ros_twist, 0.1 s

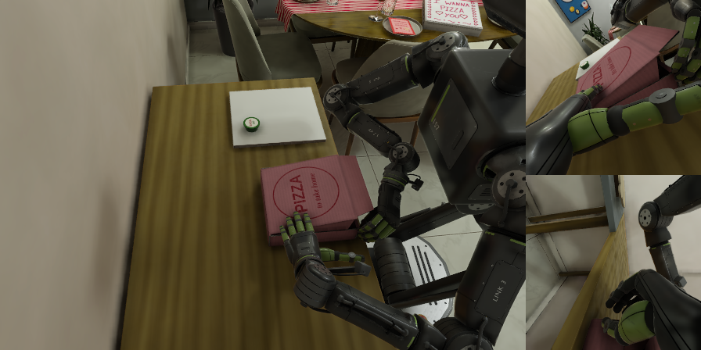R 267 135 837, 68 23 -70, -16 97 17, 14, tips 16 33 124, 21 62 125, 4 62 125, -13 63 122, -28 65 109. L 418 201 842, -12 -20 -97, -14 97 -19, 96, tips 122 0 37, 27 -144 97, 4 -154 101, -18 -144 99, -39 -121 88. Base. Camera 554 612 1683, -2 -62 -78, -100 2 1

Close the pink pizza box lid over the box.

right_twist: {linear: {x: 0.000, y: 0.000, z: 0.000}, angular: {x: 0.00, y: 0.00, z: 0.00}}
right_gripper: {position: 0.017}
right_thumb: {thumb_x: 0.000, thumb_y: 0.000, thumb_z: 0.000}
right_index: {index_x: 0.000, index_y: 0.000, index_z: 0.000}
right_middle: {middle_x: 0.000, middle_y: 0.000, middle_z: 0.000}
right_ring: {ring_x: 0.000, ring_y: 0.000, ring_z: 0.000}
right_little: {little_x: 0.000, little_y: 0.000, little_z: 0.000}
left_twist: {linear: {x: 0.020, y: -0.011, z: -0.063}, angular: {x: -0.29, y: -0.44, z: -0.06}}
left_gripper: {position: 0.096}
left_thumb: {thumb_x: 0.000, thumb_y: 0.000, thumb_z: 0.000}
left_index: {index_x: 0.000, index_y: 0.000, index_z: 0.000}
left_middle: {middle_x: 0.000, middle_y: 0.000, middle_z: 0.000}
left_ring: {ring_x: 0.000, ring_y: 0.000, ring_z: 0.000}
left_little: {little_x: 0.000, little_y: 0.000, little_z: 0.000}
cmd_vel: {linear: {x: 0.000, y: 0.000}, angular: {z: 0.00}}
